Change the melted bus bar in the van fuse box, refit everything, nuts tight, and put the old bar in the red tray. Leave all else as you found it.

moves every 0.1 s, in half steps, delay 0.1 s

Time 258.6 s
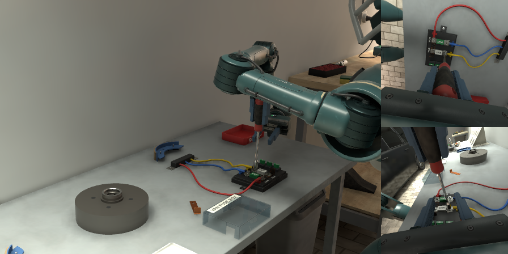C518 R561633628454529416412499548042e660606678 L556616618500600499425500566033e529564549

R521500483
R534500473
R541500468 L501498498
R536500472 L501494498
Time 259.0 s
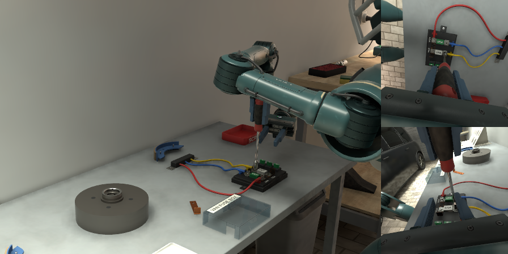C518 R566633623454529416412499548042e664606678 L556616618500600499425500566033e529564549

R526500481e521490503 L500490500
R513500490 L500484500
R504500495500500500500 L502478501
L502480501
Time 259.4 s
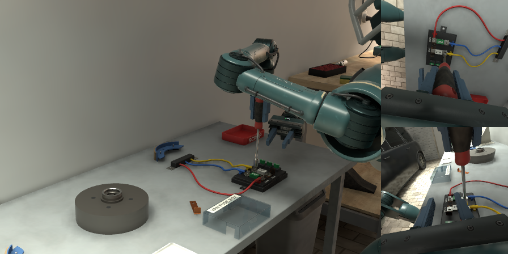C518 R571633620454529416412499548042e669604679 L556614618500600500425500566033e529563549

L500486500501508498500
L499494497500546496500
L497498497498588495500
L498500495501608494500
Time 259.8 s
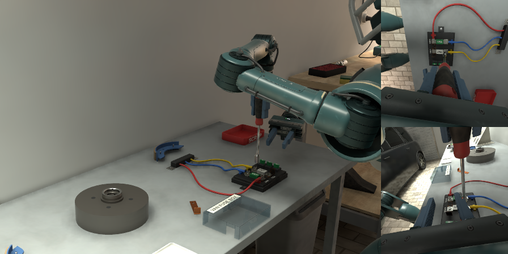C518 R571634620454529416412499548042e669604679 L556611618502600499443502582033e529562549

L500500496503612493500
L501500494502610495500
L500500496505610493500
L500500496506610492500
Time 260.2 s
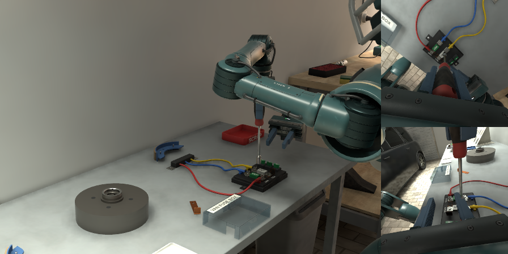C518 R571634620454529416412499548042e669604679 L556611617506600497523501597033e528567548

L498502495508610492500
L500500496510610493500
L501500494510610493500
L500500496511610494500
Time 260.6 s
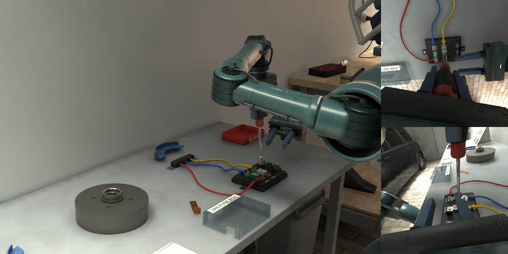C518 R571634620454529416412499548042e669604679 L556612616510600497588493547033e527571548

L500502496512610492500
L500500496512610492500
L500502496514610493500e497498492
L500502496515608491500e496490489
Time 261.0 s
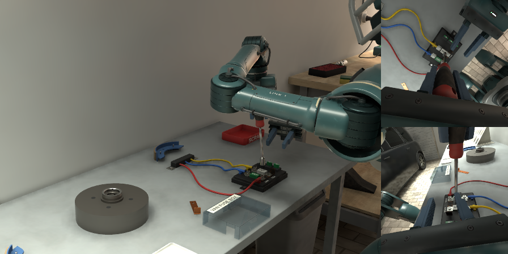C518 R571634620454529416412499548042e669604679 L556612615513599497593487466033e526575547

L500500496517610490500
L500502496517610490500
L500502496519610491500
L500500496519608491500e498504495
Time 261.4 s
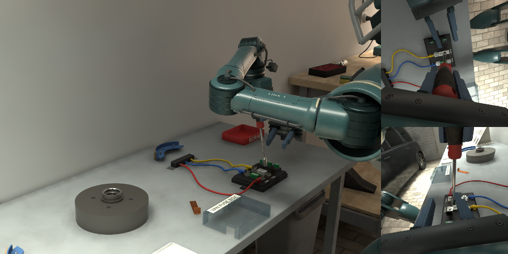C518 R571634620454529416412499548042e669604679 L556613614518598497535491407033e525576546

L500500496521608492500e497494492
L502500496524608491500
L502502495524606491500
L501504494524608491500e498518499
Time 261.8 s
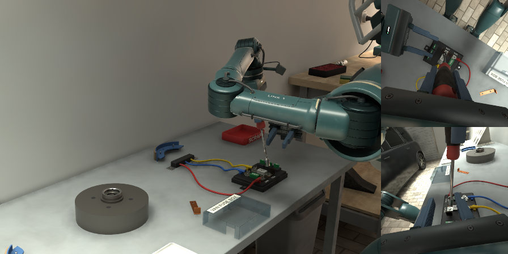C518 R571633620454529416412499548042e669604679 L556613613523597497455508411033e524577544

L500502496524600491500e498496495
L501500498516562494500
hold
hold
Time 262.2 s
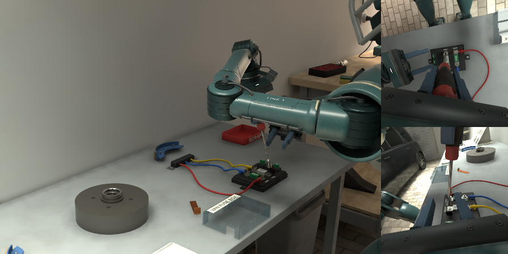C518 R571634620454529416412499548042e669605679 L556613612526596497415521452033e524579543

R500500500
hold
L500504500500502500500
L500508500
L498512499
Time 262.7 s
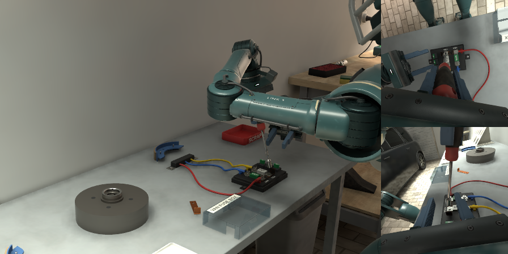C518 R571634620454529416412499548042e669604679 L556614612526596496415521452033e524579544

L497514501
L497512501498502499500
L499508502
L500508500
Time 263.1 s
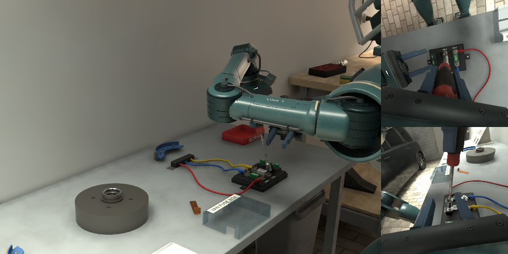C518 R571634620454529416412499548042e669604679 L556617612526596495414521453033e524580544

L500506500
L500506500
L500504500
L500504500
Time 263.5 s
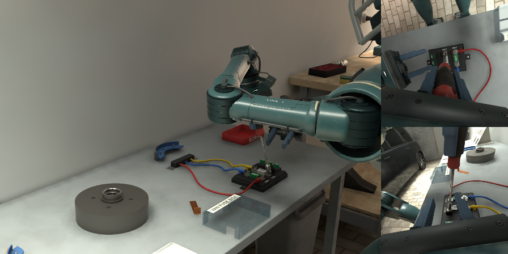C518 R571634620454529416412499548042e669604679 L556618612526596495414521453033e524581544

hold
R498502495 L504502500
R493504490 L507500499499498502500
R490506483 L512498497498486504500
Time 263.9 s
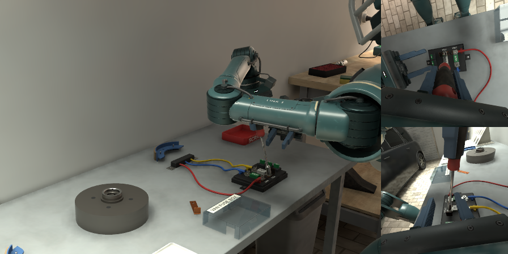C518 R571634619454529416412499548042e669605679 L556619612526597495414520453033e524581544

R487508475 L513496495498478505500
R486510472 L519496497503510508500
R486510472 L524496500509542510500
R485508474 L528496497504510515500e506480511
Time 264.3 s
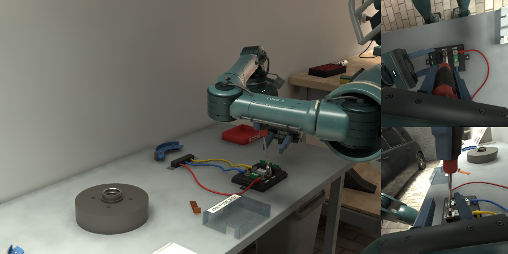C518 R568636614454529416412499548042e665606678 L559618612518598497412514454033e524580544

R485508474500500500482 L527496494499470517500
R489506480 L527498494502490516500
R493504486 L523500497504528515500
L513500499501518507500
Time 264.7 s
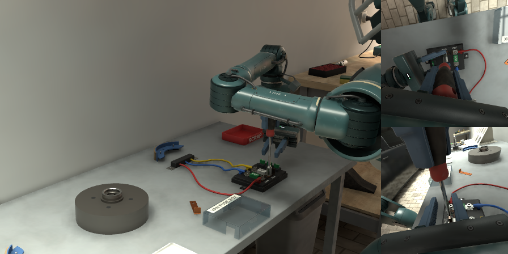C518 R565637609454529416412500548026e660608677 L565618611503600499411502454033e526575547

R498500499500500500483 L504500500500492500500
L500500500501488498500
hold
hold
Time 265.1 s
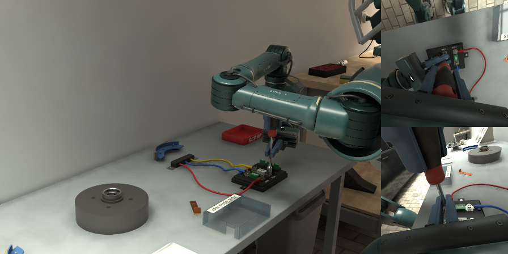C518 R564638608454529416412500548007e660608677 L566618611500600499411500454033e526574548

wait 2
R502498501 L500498500
R502496501 L500496500501494498500
L500496500501476498500
L500498500500452500500
L503498499500422500500
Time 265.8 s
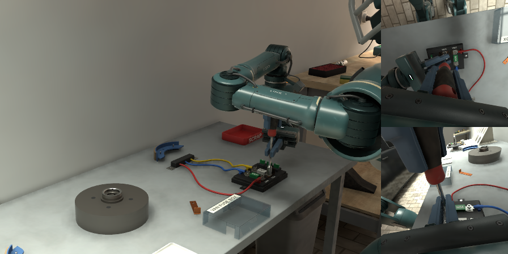C518 R564637608454529416412500548007e660608677 L566617611501600500415500447033e526574548

L501498498500398500500
L500498500501390498500
L500498500501388498500
L501498498500386500500e502482496
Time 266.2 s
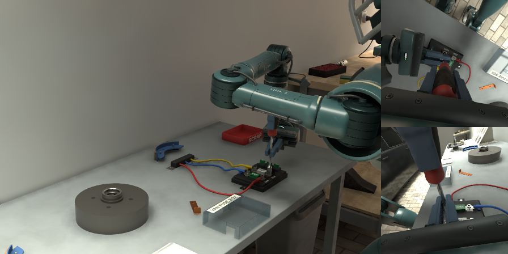C518 R565637608454529416412500548007e660608677 L566617610500600500469500405033e526572547

L501500498500388500500
L501500498500388500500
L501500498500386500500
L501500498500386500500
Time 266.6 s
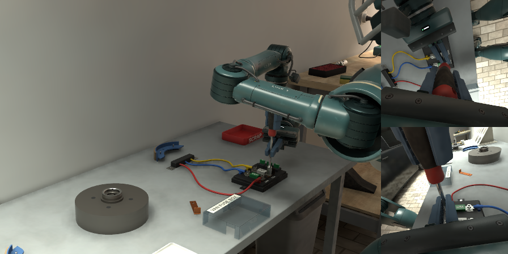C518 R565637608454529416412499548007e660608677 L566617610500600500551501414033e526569547

R500500500 L501500498498388499500
L501500498498388499500e504480500
L503500499498388499500
L503498499497388501500
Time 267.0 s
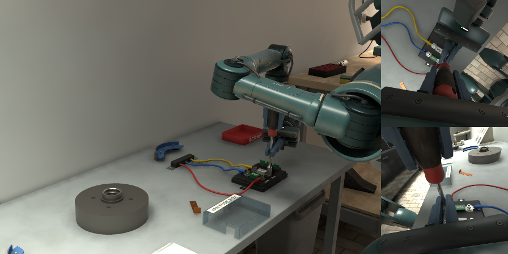C518 R565637608454529416412499548007e660608677 L566617610500600500599500483033e527566546

L503500499497386501500
L503500499498388499500
L503498499500388500500
L503500499498388499500
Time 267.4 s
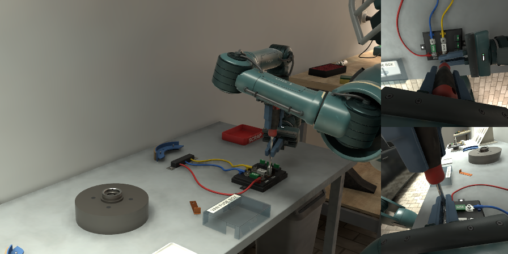C518 R565637608454529416412499548007e660608677 L566617610499600500578501563033e528562546

L502500501498388499500e509474500
L502500501498388499500
L502498501498388499500
L501498498498386499500
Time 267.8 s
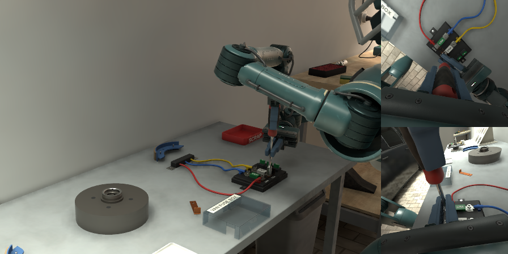C518 R565637608454529416412499548007e660608677 L566617610499600499504501600033e530557546

L501500498500394500513
L501500498500434500500
L500498500498476499500
hold
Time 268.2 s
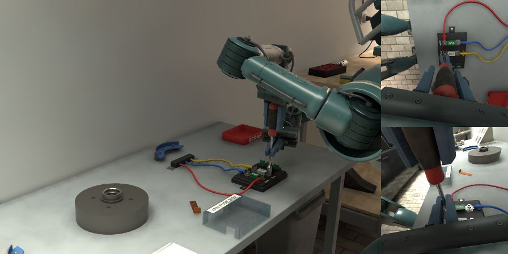C518 R565637608454529416412499548006e660608677 L566617610500600499438500579046e531553545

L499500502500508500500
L500500500500550500500
L500500500500594500500
L500500500500614500500
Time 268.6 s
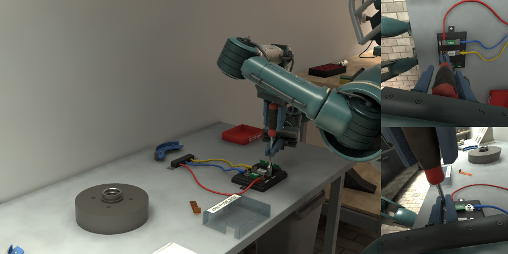C518 R565637608454529416412499548006e660608677 L566617610500600499450501586046e531554546

L500500500501616498500
L498500499501616498500
L500502500500618500500
L500502500500618500500
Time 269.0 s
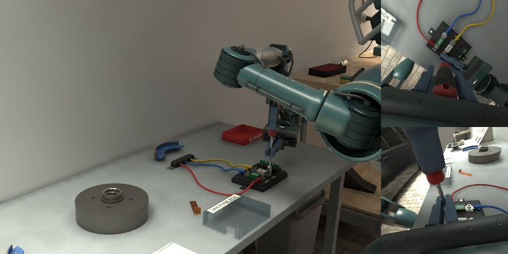C518 R565637608454529416412499548006e660608677 L566617610500600499533501594046e529559546

L500500500500616500500
L500500500500618500500e497512501
L500500500500616500500
L500500500500616500500
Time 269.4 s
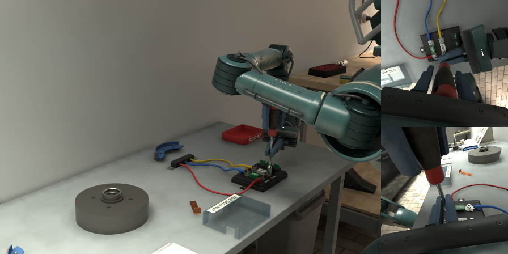C518 R565637608454529416412499548006e660608677 L566617610500600499594500533046e528564547

L500500500500616500500
L500500500500616500500
L500500500500616500500
L500500500498616499500
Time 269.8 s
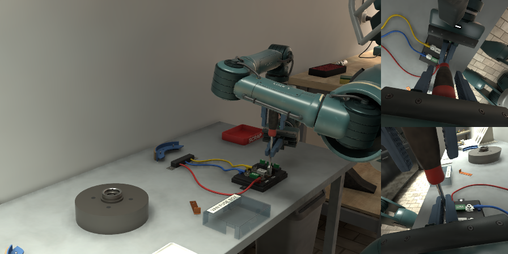C518 R565637608454529416412499548006e660608678 L566617610500600500585500448046e527567547

L500500500498616499500
L500500500500616500500
L500500500500616500500e498506499
L500500500500616500500
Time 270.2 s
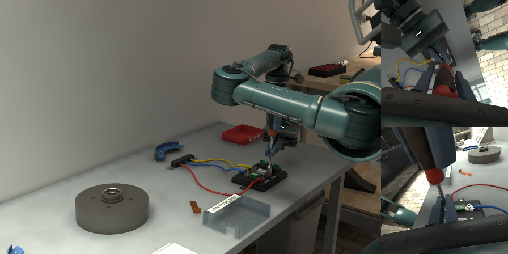C518 R565637608454529416412499548006e660608678 L566617610500600499514499401046e527571548

L500500500500616500500
L500500500498616499500
L500500500498618499500
L500500500500616500500
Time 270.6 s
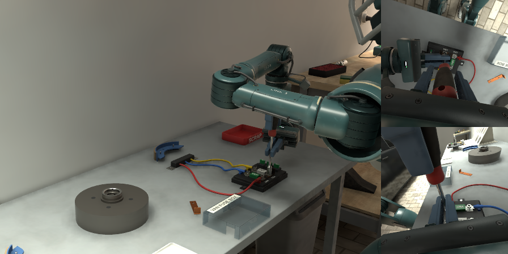C518 R565637608454529416412499548006e660608677 L566617610500600499432499426046e526573548

L501500498500614500500
L501500498500616500500
L500500500500610500460
L500502500500568500460
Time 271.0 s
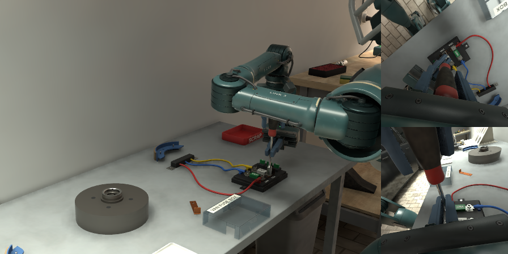C518 R565637608454529416412499548006e660608677 L566617610500600500400500506046e526576548

L500502500500524500460
L500500500500504500464
hold
hold
